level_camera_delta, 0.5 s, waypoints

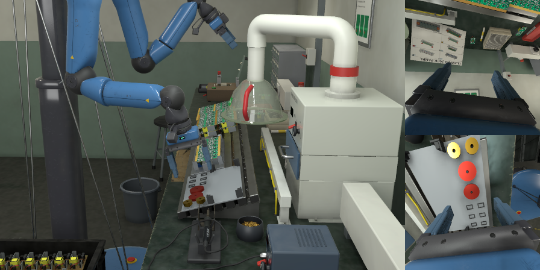R -29 499 1354, 26 97 0, -96 26 5, 94. L 122 180 1979, 65 75 14, -2 -16 99, 94. Base. Camera 608, 0 28 96, 100 0 0

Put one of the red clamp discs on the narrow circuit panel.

R505527485499500500500 L500500500 B500500500
